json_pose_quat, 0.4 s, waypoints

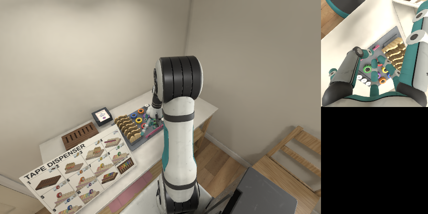R 433 -194 945, 0 26 -97, 100 0 0, 16, tips 0 -16 147, 112 -36 130, 9 13 146, -10 13 146, -112 -36 130. Base. Camera 3 129 1599, 54 -50 -68, -67 -74 0
{"arm": {"position": [0.433, -0.194, 0.945], "rotation": [0.091, -0.700, -0.702, -0.092], "gripper": 0.016, "thumb": [0.000, -0.016, 0.147], "index": [0.112, -0.036, 0.130], "middle": [0.009, 0.013, 0.146], "ring": [-0.010, 0.013, 0.146], "little": [-0.112, -0.036, 0.130]}, "base": [0.000, 0.000, 0.000]}

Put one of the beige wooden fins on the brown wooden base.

{"arm": {"position": [0.508, -0.131, 0.883], "rotation": [0.092, -0.704, -0.699, -0.092], "index": [0.113, -0.037, 0.129], "middle": [0.009, 0.013, 0.147], "little": [-0.113, -0.037, 0.129]}}
